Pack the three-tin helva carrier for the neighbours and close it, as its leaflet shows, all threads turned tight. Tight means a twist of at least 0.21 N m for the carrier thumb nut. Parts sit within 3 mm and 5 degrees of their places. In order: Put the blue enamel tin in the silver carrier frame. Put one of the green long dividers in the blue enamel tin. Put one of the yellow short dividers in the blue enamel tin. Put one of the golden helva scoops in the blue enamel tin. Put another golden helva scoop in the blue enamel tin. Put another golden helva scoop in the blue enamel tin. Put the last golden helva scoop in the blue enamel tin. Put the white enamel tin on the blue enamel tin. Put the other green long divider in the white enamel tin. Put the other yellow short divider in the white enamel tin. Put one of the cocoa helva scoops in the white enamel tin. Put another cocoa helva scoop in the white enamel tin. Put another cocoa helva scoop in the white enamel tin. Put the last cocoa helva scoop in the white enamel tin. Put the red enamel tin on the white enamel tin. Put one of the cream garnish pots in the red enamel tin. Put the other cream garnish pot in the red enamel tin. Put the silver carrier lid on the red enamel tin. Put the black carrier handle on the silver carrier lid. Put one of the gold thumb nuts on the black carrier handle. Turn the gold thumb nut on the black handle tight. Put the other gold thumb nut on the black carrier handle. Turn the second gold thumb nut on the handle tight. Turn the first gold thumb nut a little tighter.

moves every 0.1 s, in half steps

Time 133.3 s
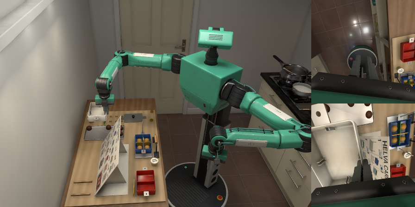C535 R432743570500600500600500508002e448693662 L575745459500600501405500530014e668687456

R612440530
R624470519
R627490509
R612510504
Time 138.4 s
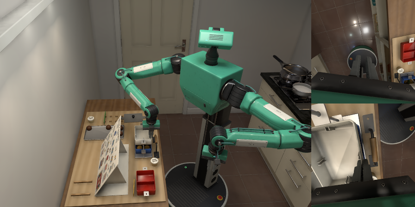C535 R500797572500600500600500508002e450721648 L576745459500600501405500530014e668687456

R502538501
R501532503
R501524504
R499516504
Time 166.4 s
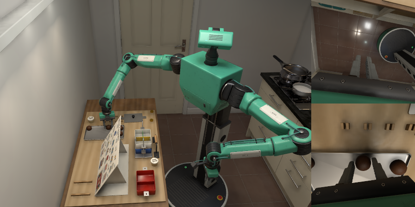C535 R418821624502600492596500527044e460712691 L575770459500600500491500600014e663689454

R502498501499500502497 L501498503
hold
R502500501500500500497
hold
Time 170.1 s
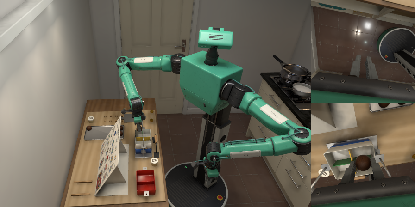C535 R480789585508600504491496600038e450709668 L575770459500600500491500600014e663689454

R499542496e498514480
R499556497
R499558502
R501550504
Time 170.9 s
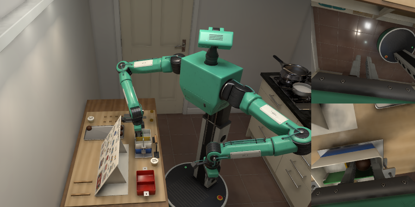C535 R479807584508600504491497600038e451716664 L575770459500600500491500600014e663689454

hold
hold
R500496506
R500488506
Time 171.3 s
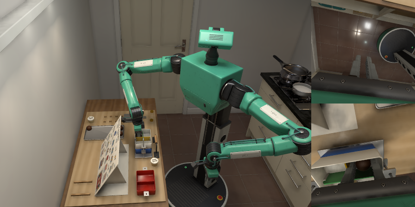C535 R479807584508600504491497600038e451716664 L575770459500600500491500600014e663689454

R499492504
R499500502
R501506503
R501508503
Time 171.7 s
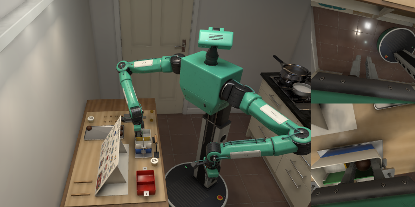C535 R479807584508600504491496600038e451716665 L575770459500600500491500600014e663689454

hold
hold
hold
R501500503500500500510
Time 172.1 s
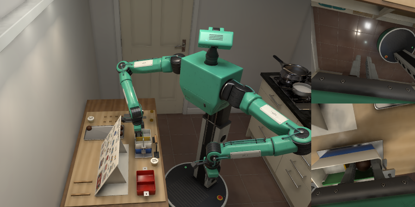C535 R479807584508600504491497600038e451716665 L575770459500600500491500600014e663689454

R501500503500500500503
hold
hold
R501500503
hold
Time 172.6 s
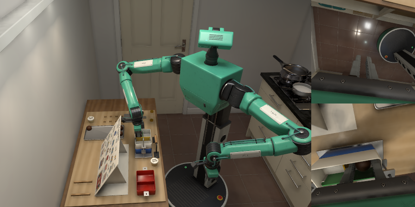C535 R479807584508600504491496600041e451716664 L575770459500600500491500600014e663689454

hold
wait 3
R501474503
R499448504
R487424508
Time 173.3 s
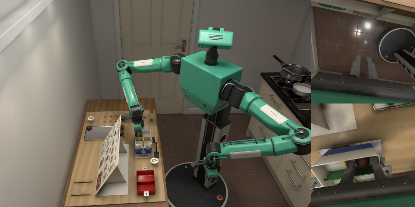C535 R479802585508600504491496600041e451714666 L575770459500600500491500600014e663689454

R471420520499502502500e500452534
R437450541499504508500
R405488560498506514500
R391516570495506515500
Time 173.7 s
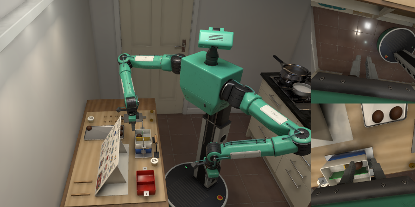C535 R466792592502600503494497600041e453706678 L575770459500600500491500600014e663689454

R392528568495506515500
R408532559498506514500
R427534546498506512500
R452534533
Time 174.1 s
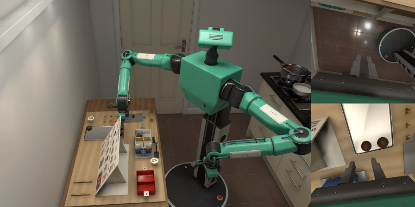C535 R446799604493600501498499600041e457706689 L575770460500600500491500600014e663689454

R472530521499502504500
R488518511e497498495
R497506503499500502500e496498492
hold
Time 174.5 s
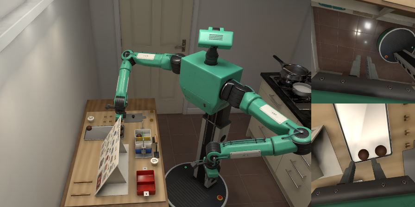C535 R442803607491600500499500600041e458706689 L575770460500600500491500600014e663689454

hold
R503522503500500500507
R503546503
R503564503
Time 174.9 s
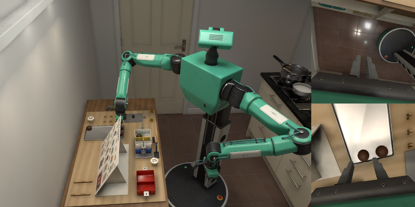C535 R442808607492600500499500600048e457708688 L575770460500600500491500600014e663689454

R502566501
R503558503
R501542503
R501522503
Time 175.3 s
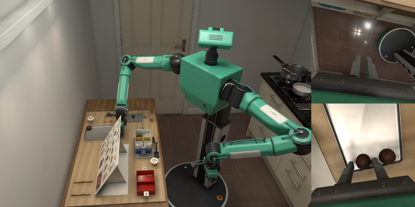C535 R442820607492600500499500600048e457713684 L575770459500600500491500600014e663689454

hold
hold
hold
R502498501500500500497
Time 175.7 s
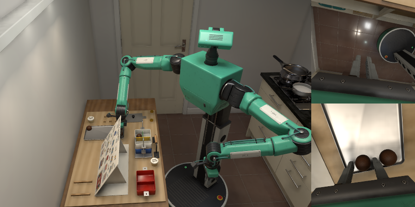C535 R442821607491600500499500600047e457714683 L575770460500600500491500600014e663689454

R502498501500500500496
hold
R502498501499500502497
hold
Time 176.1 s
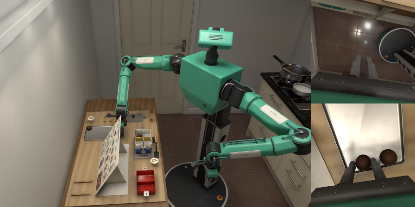C535 R442821607491600500499500600041e457714683 L575770460500600500491500600014e663689454

R501500503500500500497
hold
R501498503500500500497
hold
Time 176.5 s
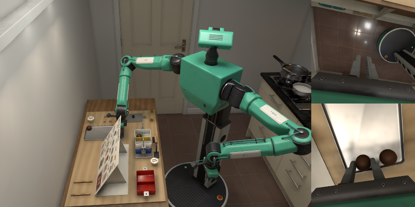C535 R442821607491600500499500600037e457714683 L575770460500600500491500600014e663689454

R502498501
R502498501500500500496
R502498501500500500509
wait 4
R500472500
R502442501
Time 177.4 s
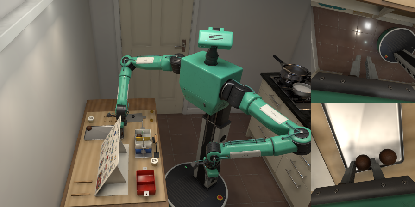C535 R443820607491600500499500600037e457713684 L575770460500600500491500600014e663689454

R511412497e502462520
R525392493500498500500
R538378485
R551376479503498499500
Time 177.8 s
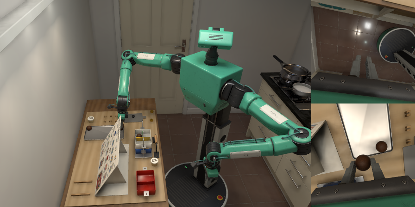C535 R447798605491600500498500600037e458705690 L575770460500600500491500600014e663689454

R564382472504496499500
R578394466
R598424458503496499500e477486453
R615458451503494499500e467496426
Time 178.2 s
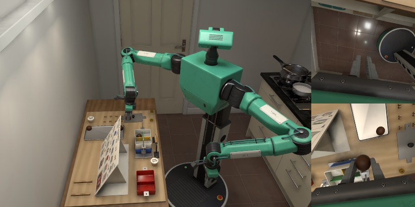C535 R463776598491600501495498600037e456700687 L575770460500600500491500600014e663689454

R622494447e463516404
R619520450502496501500e465530392
R599542458
R574552471501498498500
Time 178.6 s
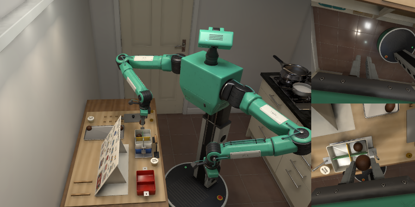C535 R487780587490599503492496600037e449705666 L575770459500600500491500600014e663689454

R542552486
R518546497
R506528502
hold
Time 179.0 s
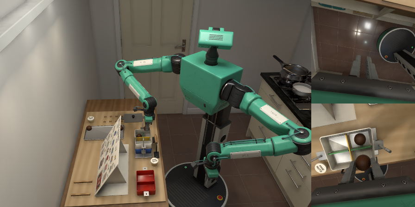C535 R493789585491600503492496600037e449712660 L575770459500600500491500600014e663689454

R499500502
hold
R499498502
hold
R499498504
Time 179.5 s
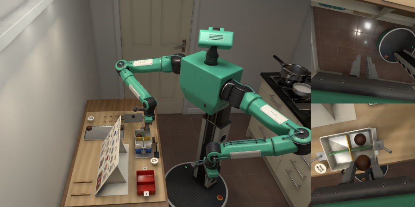C535 R492789585491600503492496600037e449712660 L575770459500600500491500600014e663689454

R499498504
hold
hold
R500520500
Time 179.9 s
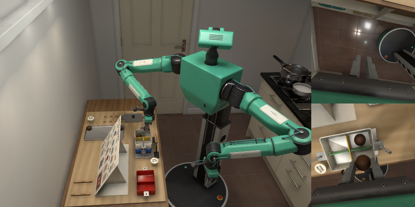C535 R492789585491600503492496600037e449712660 L575770459500600500491500600014e663689454

R501542498
R502556501
R503558503
R503552505
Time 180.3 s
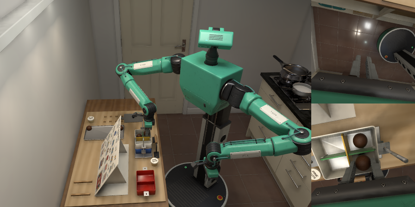C535 R492801585491600503492496600037e450718658 L575770459500600500491500600014e663689454

R501540504
R501528504e501506492
R501520503e501504492
R500510500
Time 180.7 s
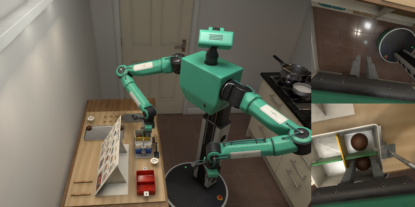C535 R492807585491600503492496600038e451720657 L575770459500600500491500600014e663689454

hold
hold
hold
R501500503500500500510
R501500503500500500503
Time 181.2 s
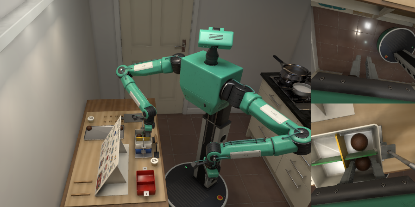C535 R492807585491600503492496600044e451720658 L575770459500600500491500600014e663689454

hold
hold
hold
hold
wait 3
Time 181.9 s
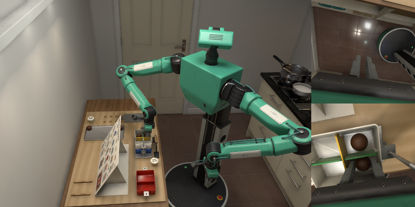C535 R492807585491600503492496600040e451721657 L575770459500600500491500600014e663689454

R501476503
R501450503
R502422501
R499404502
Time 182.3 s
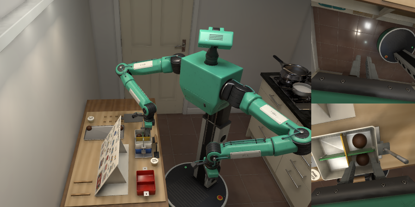C535 R492798585491600503492496600040e450716659 L575770459500600500491500600014e663689454

R499388504
R493380508501502498500
R476382522499502496500e501432551
R455394536500502494500e510434579
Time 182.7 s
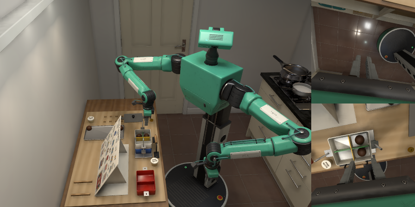C535 R490774587492600503493497600040e449704665 L575770459500600500491500600014e663689454

R432424554499502491500e528446603
R415454567499504491500
R405484574499504491500
R400506575500504494500
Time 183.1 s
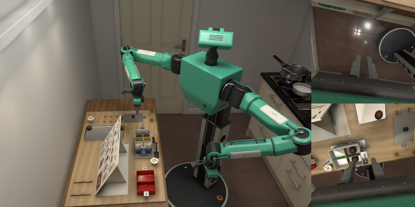C535 R473763599499600501494498600040e457696689 L575770460500600500491500600014e663689454

R405528573500504494500
R412548566500502494500
R424572560500502494500
R435588551498502493500
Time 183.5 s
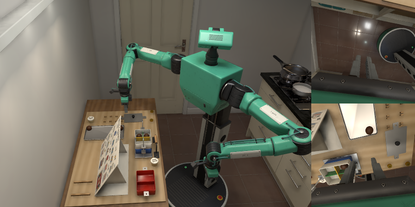C535 R454772613504600501496499600040e465697703 L575770460500600500491500600014e663689454

R447598542499502496500e500508500
R457600535499502496500e493512489
R467590525
R477578520500502500500
